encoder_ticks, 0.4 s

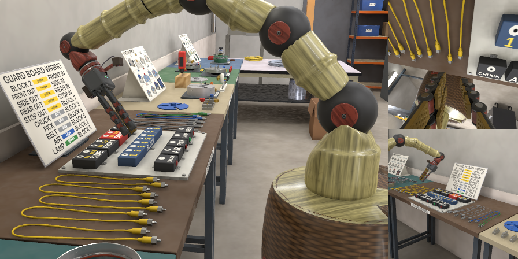R joints 37 42 14 60 3 104 -22, 495 -338 1016, -49 43 -76, -35 -89 -28, 24. Torso joints 185. Base. Camera 573 812 1322, -22 -94 -27, -97 22 1
2473,2521,2212,2728,2077,3235,1802,24,185,0,0,2048

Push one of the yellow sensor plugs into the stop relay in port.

2473,2519,2212,2728,2077,3237,1802,24,149,0,0,2048
